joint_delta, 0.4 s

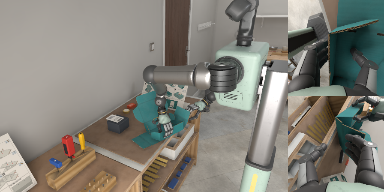R joints 51 76 -118 107 18 15 45, 390 -248 885, 46 72 -53, 25 47 85, 50, tips 0 -35 145, 23 32 146, 0 33 147, -23 33 147. L joints 84 0 -127 77 -60 13 -28, 439 20 860, -22 8 -97, 93 -29 -23, 45, tips 0 49 144, 23 -14 146, 0 -14 146, -23 -13 146. Torso joints 869. Base. Camera -132 1039 1654, 54 -74 -40, -82 -58 -3

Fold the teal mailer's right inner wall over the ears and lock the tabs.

R610499494564374439499499t500500500i500502500m500500500r500500500 L488484490464495528480514t500503501i500491501m500490500r500493501 T499 B500500500
